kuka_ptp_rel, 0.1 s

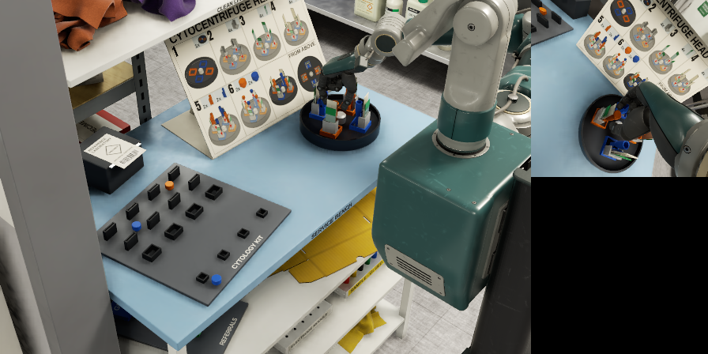R joints 94 79 -107 99 84 -40 10, 546 -364 103, 0 4 -100, 97 23 1, 17, tips 15 25 124, 15 69 125, 7 44 68, -10 40 60, -22 40 55. Torso joints 693. Base. Camera -343 834 1113, 52 -56 -64, -74 -68 0

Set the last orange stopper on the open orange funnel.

PTP_REL {A1 0.08, A2 -0.09, A3 0.08, A4 0.06, A5 -0.08, A6 -0.17, A7 0.19}
GRIP(17.8)
SET_middle({middle_x 0.0, middle_y -0.3, middle_z -1.4})
